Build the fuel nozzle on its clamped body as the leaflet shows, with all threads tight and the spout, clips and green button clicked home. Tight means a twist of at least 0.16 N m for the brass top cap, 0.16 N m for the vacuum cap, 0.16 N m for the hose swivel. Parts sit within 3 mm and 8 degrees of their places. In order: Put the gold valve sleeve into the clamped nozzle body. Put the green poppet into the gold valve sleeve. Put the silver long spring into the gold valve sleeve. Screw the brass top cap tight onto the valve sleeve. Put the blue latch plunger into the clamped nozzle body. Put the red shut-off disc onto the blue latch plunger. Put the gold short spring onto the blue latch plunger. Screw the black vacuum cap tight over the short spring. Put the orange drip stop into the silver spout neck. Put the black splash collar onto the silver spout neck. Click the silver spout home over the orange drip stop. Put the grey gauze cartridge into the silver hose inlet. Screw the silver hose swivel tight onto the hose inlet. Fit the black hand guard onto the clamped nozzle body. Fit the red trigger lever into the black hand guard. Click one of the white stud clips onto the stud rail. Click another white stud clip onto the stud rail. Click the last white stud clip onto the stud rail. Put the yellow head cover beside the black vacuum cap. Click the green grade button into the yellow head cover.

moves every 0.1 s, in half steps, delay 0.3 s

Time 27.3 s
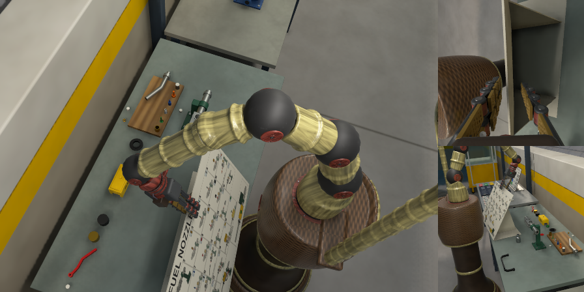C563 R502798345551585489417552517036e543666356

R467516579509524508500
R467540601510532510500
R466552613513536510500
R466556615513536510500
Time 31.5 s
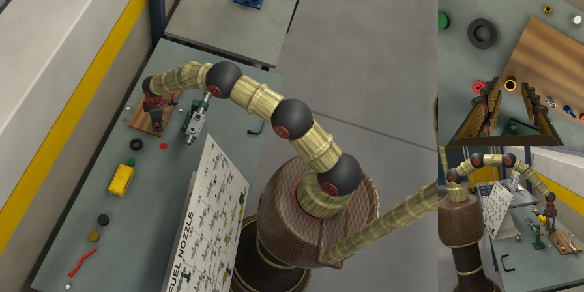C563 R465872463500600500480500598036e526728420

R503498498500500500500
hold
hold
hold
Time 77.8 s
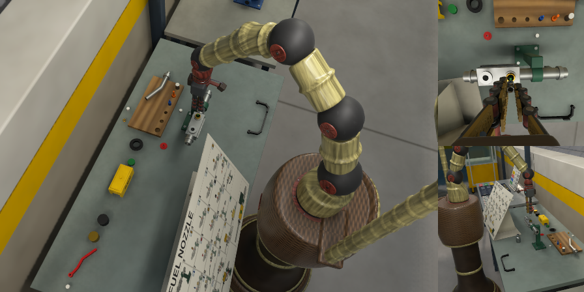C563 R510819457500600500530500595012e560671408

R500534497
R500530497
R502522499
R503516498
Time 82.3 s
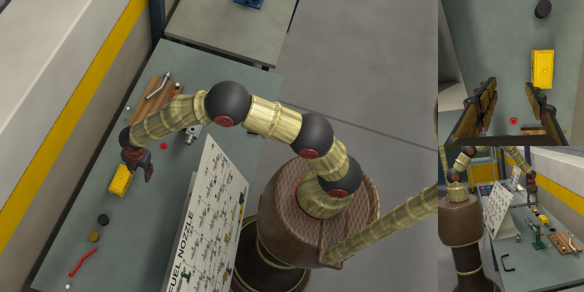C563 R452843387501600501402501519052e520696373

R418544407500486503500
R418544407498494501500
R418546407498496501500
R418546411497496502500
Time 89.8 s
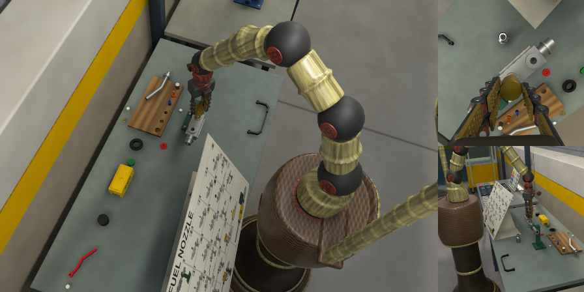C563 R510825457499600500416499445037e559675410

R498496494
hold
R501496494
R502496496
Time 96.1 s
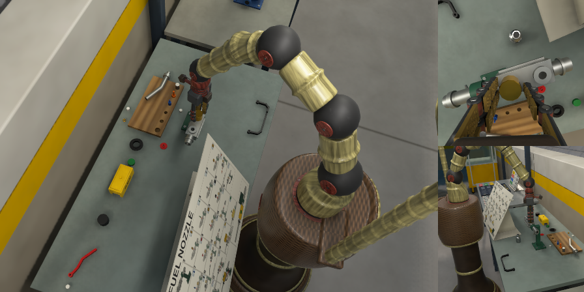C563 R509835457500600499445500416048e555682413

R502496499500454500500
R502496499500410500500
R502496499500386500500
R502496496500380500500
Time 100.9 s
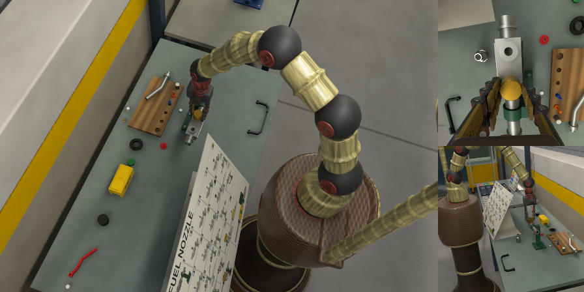C563 R510835457500600500414500551037e556681413

R498496497500622500500
R498496497500622500500
R496496498500622500500
R496496498500622500500
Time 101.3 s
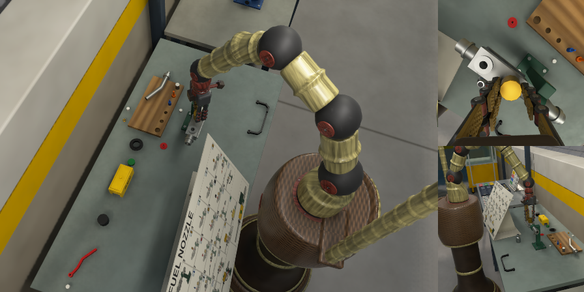C563 R510835457501600500481500598037e555681413

R496496498501622502500
R497496500501622502500
R497496500501622502500
R497496500501622502500
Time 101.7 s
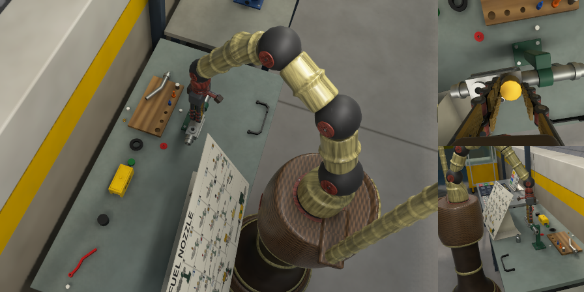C563 R510835457502600500561499580037e555682413

R497496500501622502500
R498496501503622500500
R498496501503622500500
R498496501503622500500
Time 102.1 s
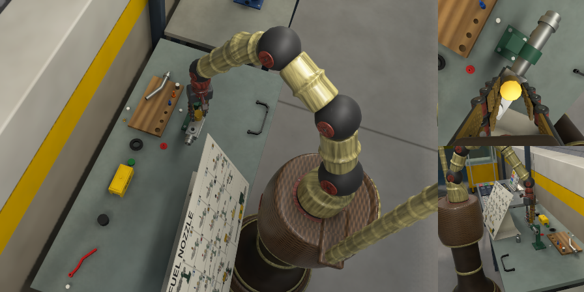C563 R510835457501600499598499518037e555682413

R500496500503624500500
R500496500503624500500
R500496500503622500500
R500496500503620500500
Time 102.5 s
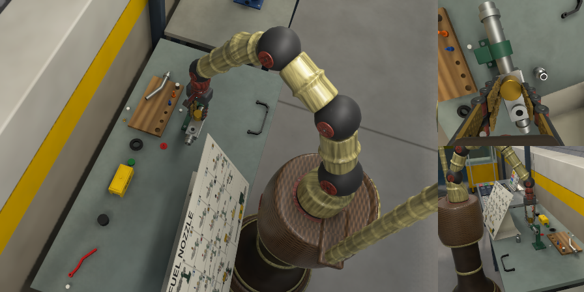C563 R509835457501600499572499431037e555682413

R502496499503620500500
R502496499503622500500
R502496499502614499500
R502496499502574499500
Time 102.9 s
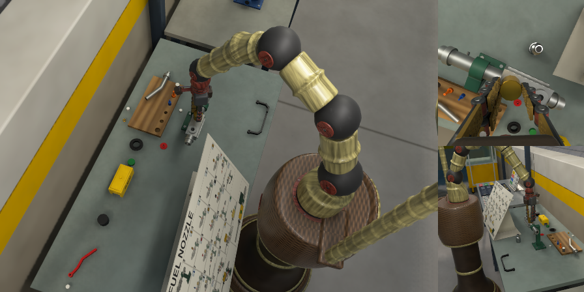C563 R509835457500600499506499400037e555682413

R502496499502530499500
hold
hold
R502496496502500499510
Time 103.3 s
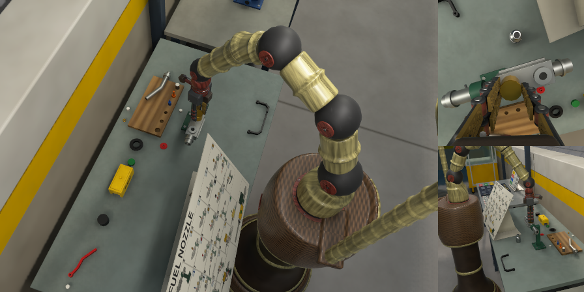C563 R509835457500600499445499417037e556682413

hold
hold
hold
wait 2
R502498499502492499500
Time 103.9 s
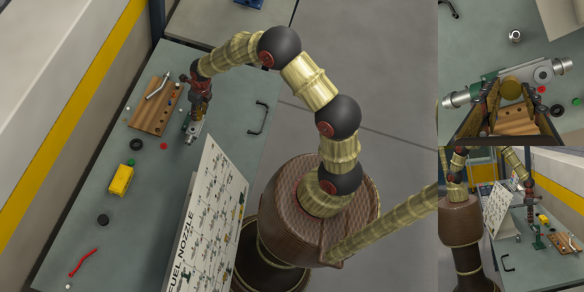C563 R509835457500600499445499417044e556682413

R502498499500454500500
R502496499500410500500
R503496498500386500500
R502496496500380500500
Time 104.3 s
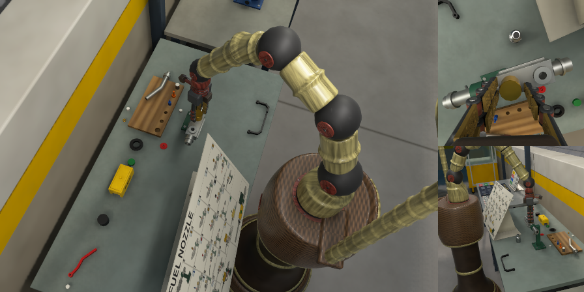C563 R509835457501600500446500416047e555682413

R502496496498380501500
R502496499498378501500
R502496499500380500500
R503496498500380500500
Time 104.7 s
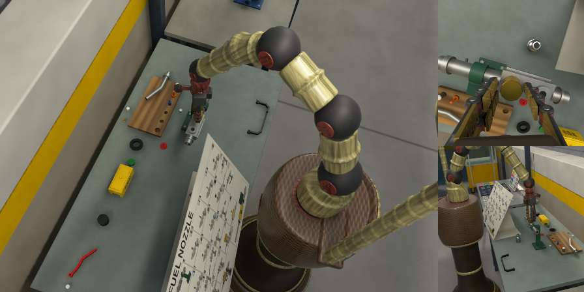C563 R509835457501600500524500403047e555682413

R502496496500380500500
R502496496498378501500
R500496497498378501500
R502496499500380500500
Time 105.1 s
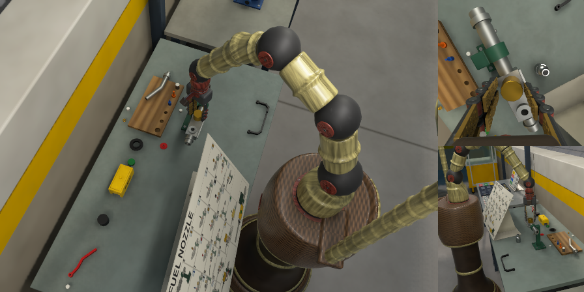C563 R509835457501600500588499453047e555682413

R502498499500380500500
R502498496500380500500
R502496499498380501500
R502496499498380501500
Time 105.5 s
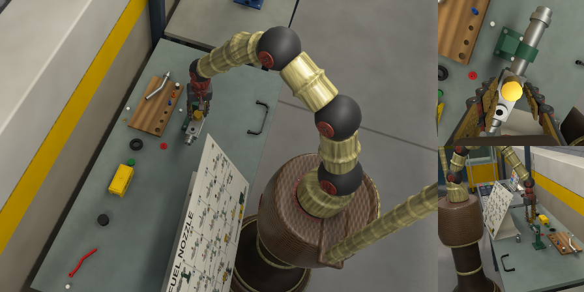C563 R509835457501600500594499535047e555682413

R502496499501380502500
R502496496501378502500
R502496496500378500500
R502496496500380500500
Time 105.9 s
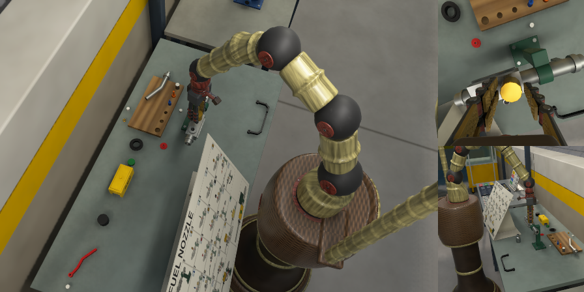C563 R509835457501600499537501593047e555682413

R500496497500380500500
R502496499500380500500
R502496499500380500500
R503496498500380500500
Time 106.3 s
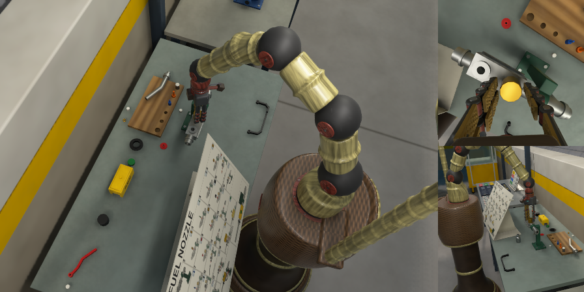C563 R509835457500600500455500589047e556682413

R500496497500380500500
R502496496498378501500
R500498497498378501500
R502496499500388500480
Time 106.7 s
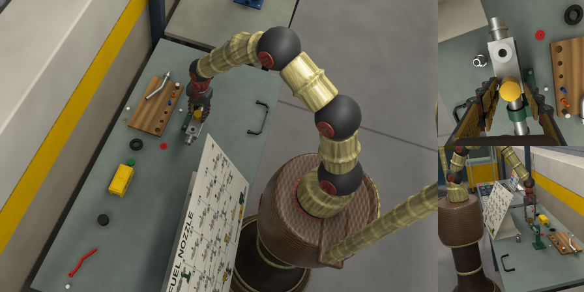C563 R509835457501600500404501526047e555682413

R502496499501426502500
R502496496
hold
hold
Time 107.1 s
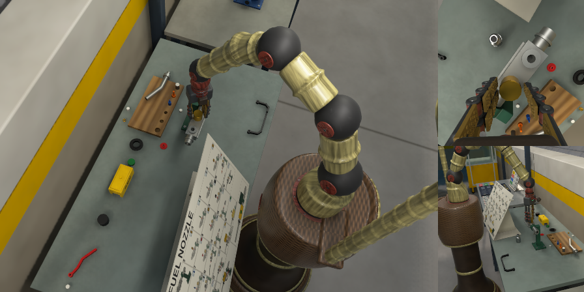C563 R509835457501600500410501456047e555682413

hold
hold
hold
R500496497500500500500
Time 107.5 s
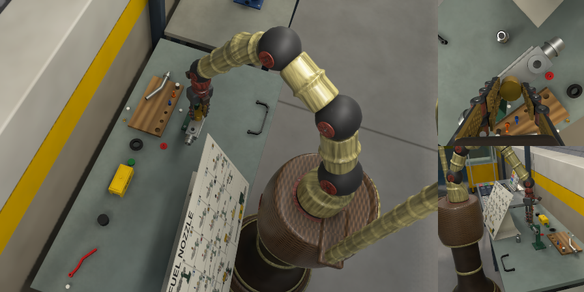C563 R509835457500600500417500444038e556682413

hold
hold
hold
R500496497500546500500
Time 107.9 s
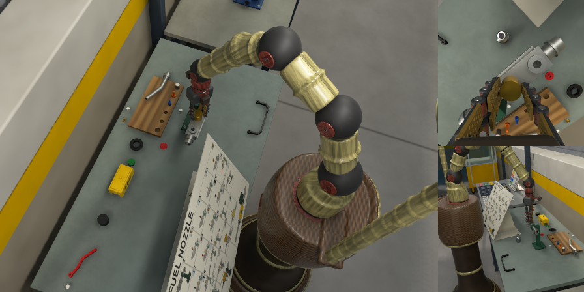C563 R509835457500600500417500444037e556682413

R500496497500594500500
R500496497500620500500
R500496497500622500500
R500496497500622500500
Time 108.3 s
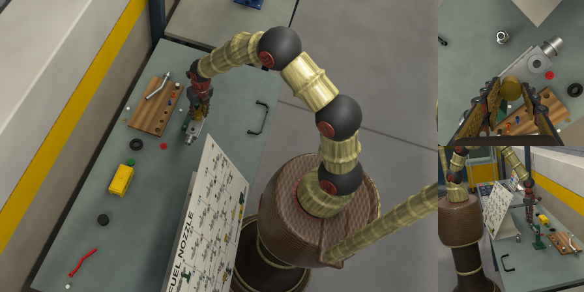C563 R509835457500600500412500453037e556682413

R500496497500622500500
R500496497500622500500
R500496497500622500500
R499496498499622498500
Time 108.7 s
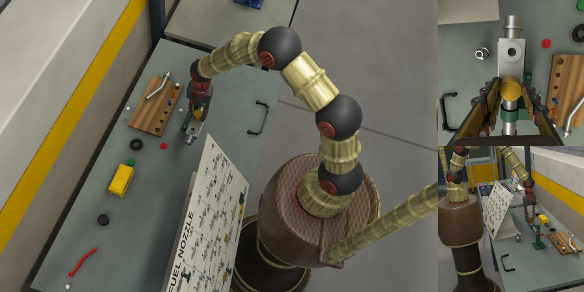C563 R509835457500600500410500543037e556682413

R499496498499624498500
R499496498500624500500
R499496498500622500500
R499496498500622500500
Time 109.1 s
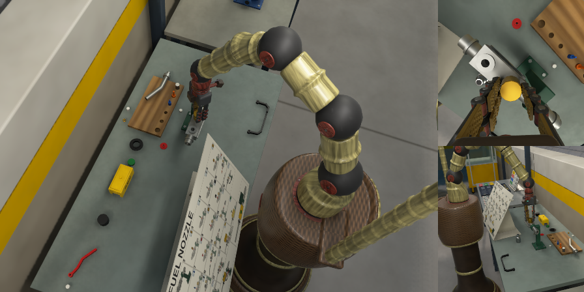C563 R509835457500600500472500596037e556682413

R499496498500622500500
R499496498500622500500
R499496498500622500500
R499496498500624500500
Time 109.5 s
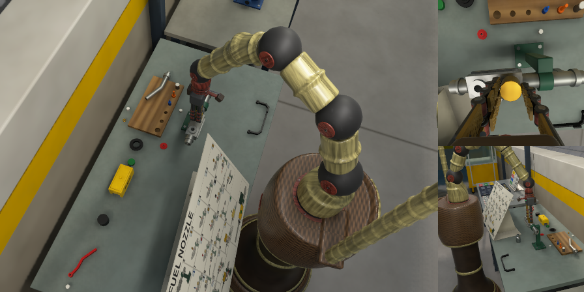C563 R510835457500600500553500585037e556682413

R499496498500624500500
R499496498500622500500
R499496498502622499500
R499496498502622499500
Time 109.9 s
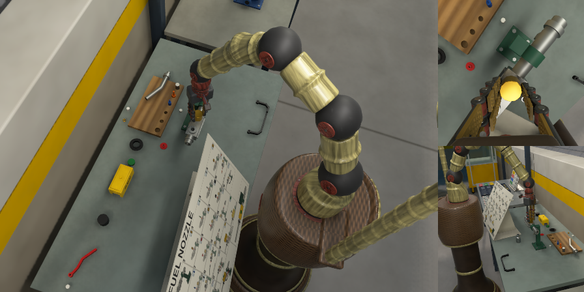C563 R509835457500600500599500517037e556682413

R499496498500622500500
R500496500500622500500
R500496500500622500500
R500496500500624500500
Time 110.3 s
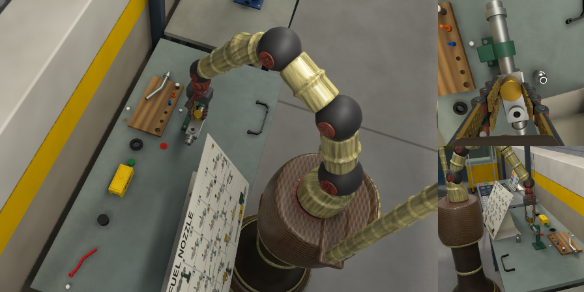C563 R509835457501600500578499438037e555682413

R500496500500624500500
R500496500500622500500
R499496498502614499500
R500496497502576499500
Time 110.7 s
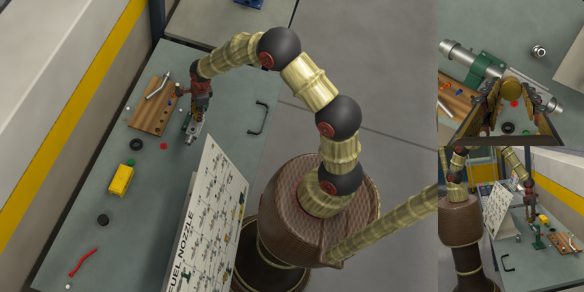C563 R509835457500600500505500400037e555682413

hold
hold
hold
R502496499500502500510
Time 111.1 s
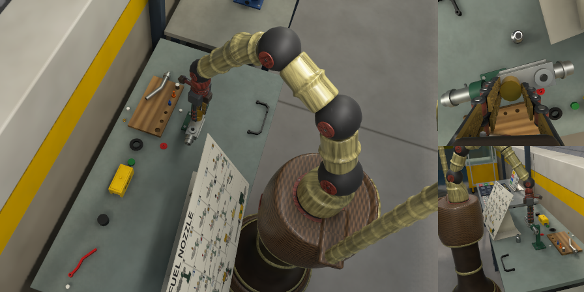C563 R509835457500600499445500417037e555682413

hold
hold
hold
hold
R500496497
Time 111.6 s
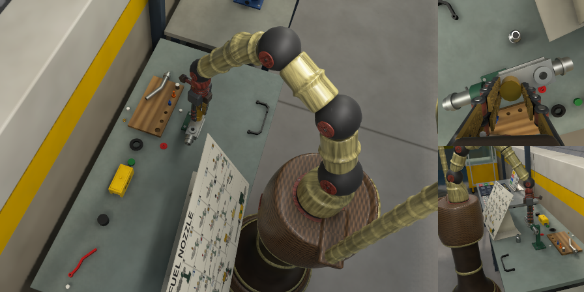C563 R509835457500600499444500417037e556682413

hold
hold
R503496498500478500500
R503496498500438500500
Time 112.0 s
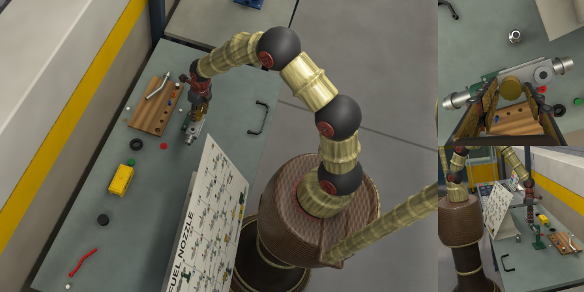C563 R509835457500600499444500417047e555682413

R502496499501408502500
R500496497501396502500
R502496496500394500500
R502498496500394500500
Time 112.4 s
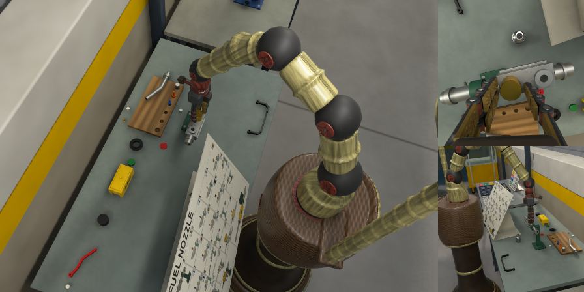C563 R509835457501600499468500405047e556682413

R502498499500394500500
R502496499500394500500
R503496498500416500480
R502496496500456500500
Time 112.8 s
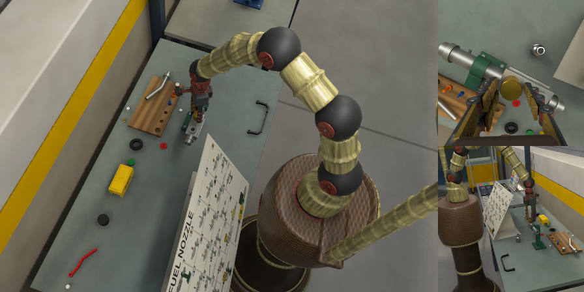C563 R509835457500600500539500408047e555682413

hold
hold
hold
R500496500
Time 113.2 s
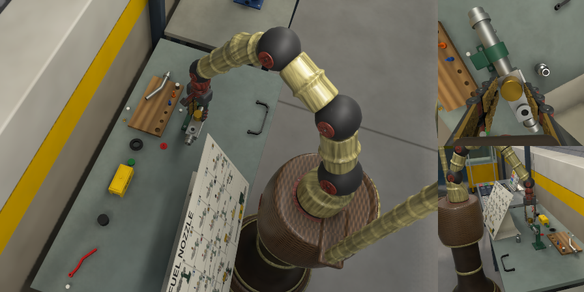C563 R509835457501600500577500436046e555682413

hold
hold
hold
hold
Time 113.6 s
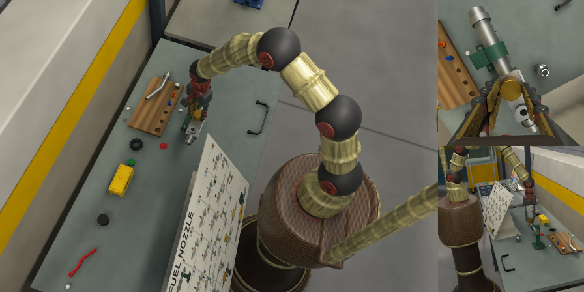C563 R509835457501600500577499436037e555682413

hold
hold
R500496500501542502500
R500496500501582502500
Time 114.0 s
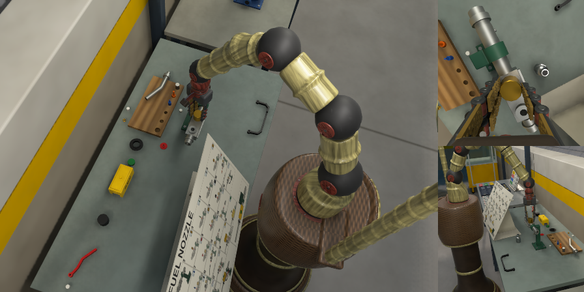C563 R509835457501600500577499436037e555682413

R500496500501604502500
R500496500501606502500
R500496500503606500500
R502496499502606499500
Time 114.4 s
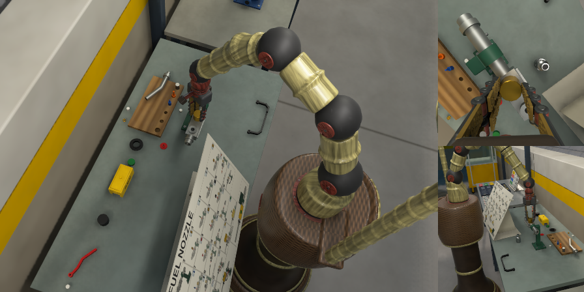C563 R509835457501600499551499414037e555682413

R502496499502606499500
R502496499503600500500
R502496499503568500500
hold
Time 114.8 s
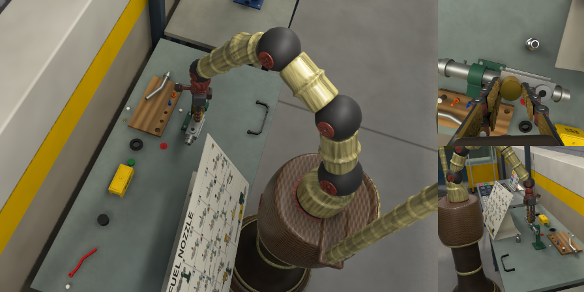C563 R509835457501600499480499402037e555683413

hold
hold
R502496496500504500510
hold
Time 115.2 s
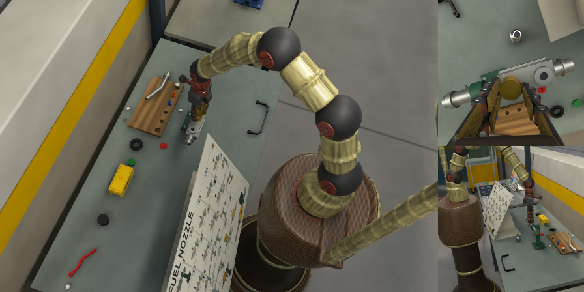C563 R509835457500600500446500416037e556682413

hold
Re486504508
hold
hold
R502492499500492500500
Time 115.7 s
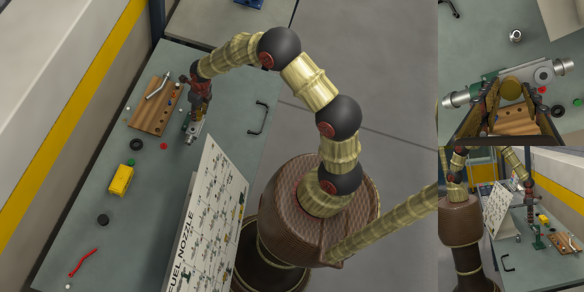C563 R509835457500600500445500417047e555682413

R502482499500480500500
R493470501500460500473
R476458506500440500500
R449456519500426500500
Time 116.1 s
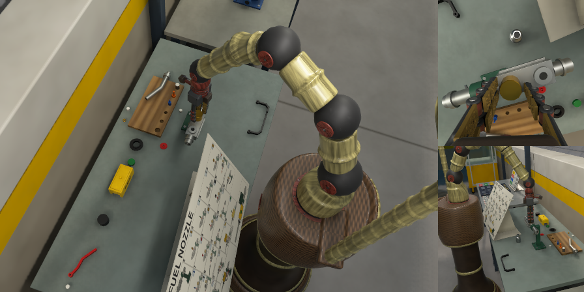C563 R509834457500600500450500414047e556681413

R420466537500422500500
R405494551500420500500
R405526564500412500500
R420552573501404502500
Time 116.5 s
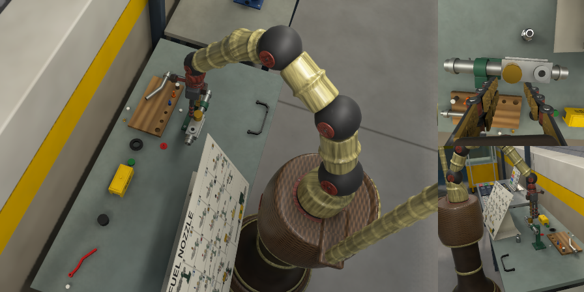C563 R500827461501600500494500400044e553681412

R432568578500400503500
R447578582501398504500
R465584585501396504500
R485586585502398503500
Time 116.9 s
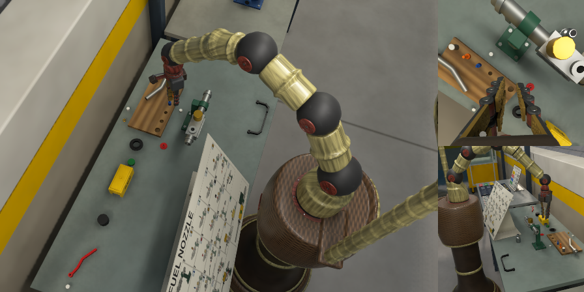C563 R481836475501600499556499417020e542699421

R502586587502402503500
R511582575502418503500
R512572554502440503500
R508552529504464502500
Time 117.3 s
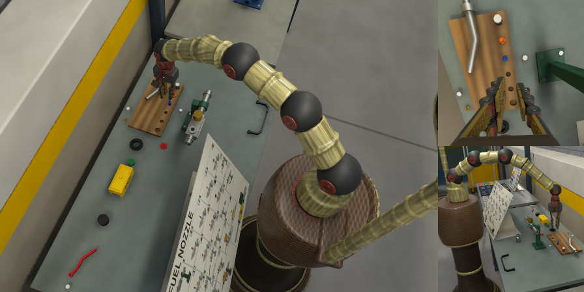C563 R476854492501600499596499473020e537723432

R503530510504484502500
R503512500
hold
hold
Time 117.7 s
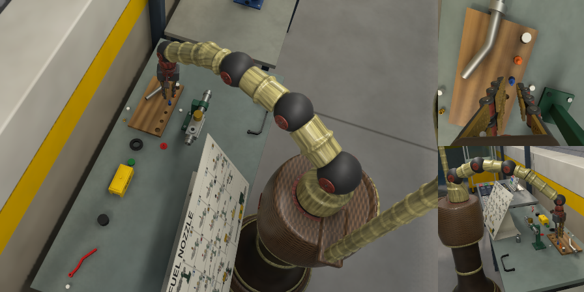C563 R477866500500600499600500503020e537737437

hold
hold
hold
hold
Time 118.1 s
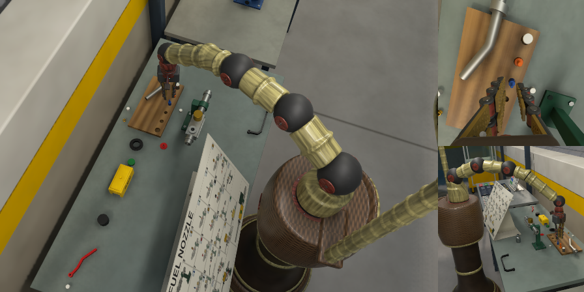C563 R477867501500600500600500503020e538737437

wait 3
R505500496
R505508496
R504520495
R502526496
R502528496500500500500
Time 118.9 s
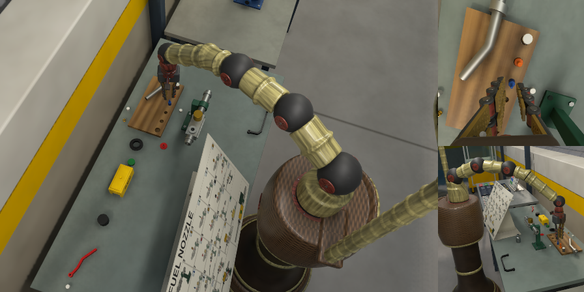C563 R477868500500600500600500503020e538738437

R505526496
R503518498
R503508498500500500480
R502500496
